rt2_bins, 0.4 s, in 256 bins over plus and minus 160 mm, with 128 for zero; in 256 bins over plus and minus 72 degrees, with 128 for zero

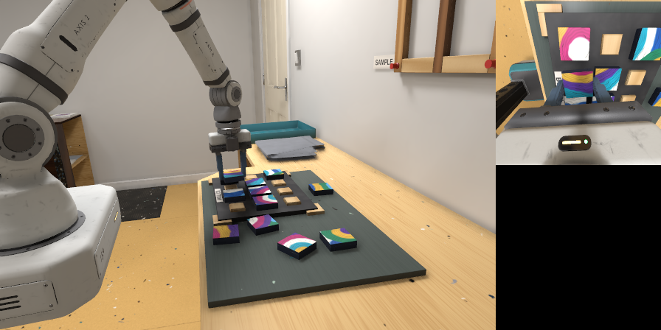R 458 315 869, 1 0 -100, 100 1 1, 53. Base. Camera 311 -566 1156, 21 94 -28, 97 -23 -6

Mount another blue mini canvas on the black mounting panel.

0 123 126 124 128 129 122 150 128 128 128
